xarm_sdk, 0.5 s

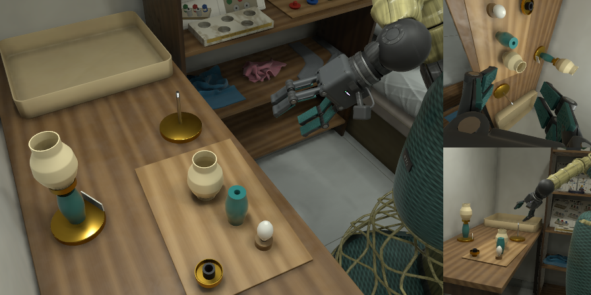R 515 96 1080, 71 -2 -71, 70 18 69, 78. Base. Camera 611 720 1597, 5 -71 -70, -100 -7 0
arm.set_servo_cartesian([514.9, 96.2, 1079.8, 135.5, 8.1, 96.9])
arm.set_gripper_position(591)
base.move(0.0, 0.0, 0.0)

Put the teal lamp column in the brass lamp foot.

arm.set_servo_cartesian([536.5, 126.9, 1036.4, 145.2, -14.6, 66.6])
base.move(-0.2, 0.0, 0.0)
